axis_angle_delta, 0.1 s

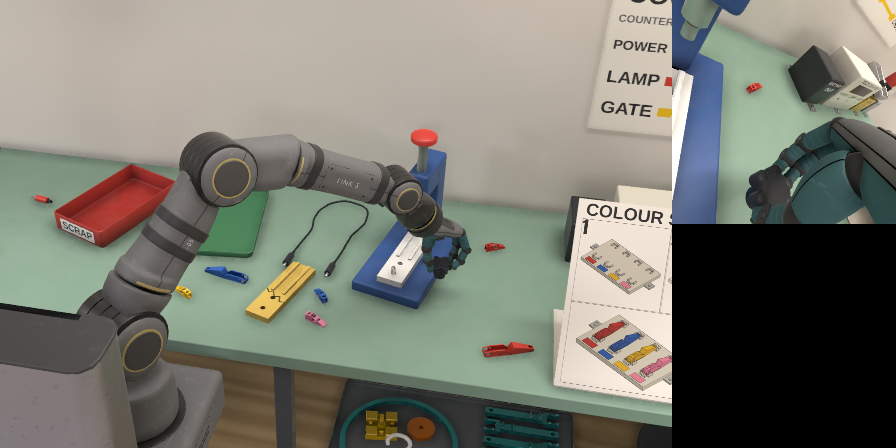R 460 -412 80, 0 0 -100, 59 -81 0, 28, tips 13 18 105, 18 58 105, 3 59 105. Base. Camera -762 -463 1010, 80 16 -58, 20 -98 1

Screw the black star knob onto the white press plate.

position: 0.8 4.4 0.3; rotation: 0.01 0.00 1.00 20.5; gripper: 1.3; thumb: 0.1 1.6 -0.4; index: 0.0 -1.0 -0.3; middle: 0.0 -0.7 -0.2
base: 0.0 0.0 0.0
